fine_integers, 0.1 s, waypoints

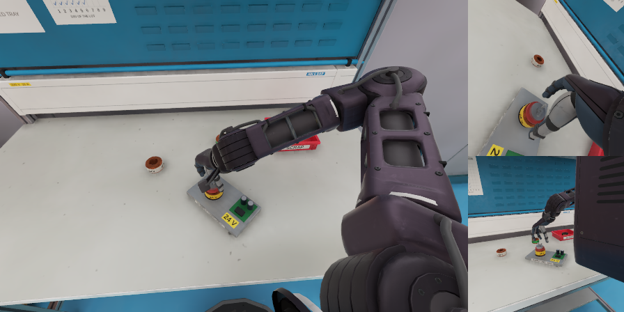R 429 -129 108, 0 0 -100, 97 23 0, 61, tips 9 -5 104, 18 66 105, 9 72 108, -10 45 102, -18 33 50. Base. Head -28 48. Camera 120 -39 547, 59 -31 -74, -47 -88 0
42937,-12903,10796,19471,24634,-19,6118,929,-475,10422,1770,6592,10538,933,7214,10794,-1010,4478,10160,-1814,3264,5018,0,0,0,-4891,8369

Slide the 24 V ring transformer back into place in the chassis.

43446,-13011,10955,19477,24630,-11,6146,973,-484,10459,1770,6892,10538,975,6995,10783,-1043,4551,10150,-1809,3259,5018,6,-5,10,-4782,8362
